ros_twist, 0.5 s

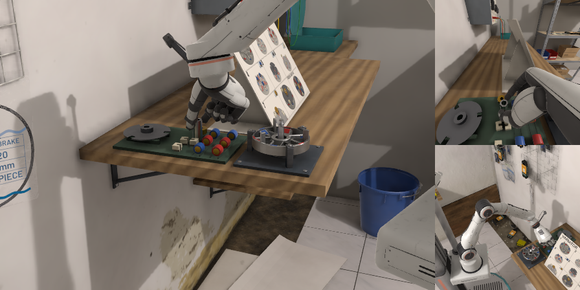R 729 45 60, 55 1 -83, 6 -100 3, 16, tips 21 40 177, 21 93 179, 9 61 105, -14 57 93, -30 56 84. Base. Camera -137 880 473, 65 -67 -37, -72 -69 -1

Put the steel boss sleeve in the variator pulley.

twist: {linear: {x: 0.004, y: 0.001, z: -0.005}, angular: {x: 0.00, y: 0.00, z: 0.00}}
gripper: {position: 0.000}
thumb: {thumb_x: 0.000, thumb_y: 0.013, thumb_z: 0.000}
index: {index_x: 0.001, index_y: -0.015, index_z: -0.001}
middle: {middle_x: 0.000, middle_y: 0.000, middle_z: 0.000}
ring: {ring_x: 0.000, ring_y: 0.000, ring_z: 0.000}
little: {little_x: 0.000, little_y: 0.000, little_z: 0.000}
cmd_vel: {linear: {x: 0.000, y: 0.000}, angular: {z: 0.000}}
